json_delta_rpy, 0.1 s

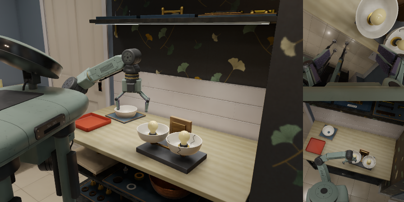R 483 -242 1098, 0 0 -100, 18 -98 0, 120. Base. Camera -504 -594 1455, 93 24 -29, 26 -97 1

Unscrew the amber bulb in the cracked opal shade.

{"arm": {"position": {"x": 2.0, "y": -8.8, "z": -0.7}, "rotation": {"roll": 0.0, "pitch": 0.0, "yaw": -7.8}, "grip": 0.67}}
